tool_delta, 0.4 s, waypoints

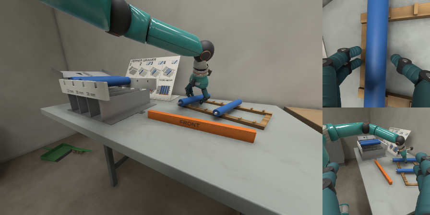R 305 -146 -13, -65 7 76, 76 -4 65, 126, tips 0 -75 146, 12 74 147, -12 74 147. L 181 123 550, 13 85 52, 60 35 -72, 49, tips 0 34 145, 12 -33 147, -12 -33 146. Base. Head 34 17. Camera 918, 0 30 95, 100 0 0

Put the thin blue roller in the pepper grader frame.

L500500500500500500487t500493501i500508500m500508500 B500500500
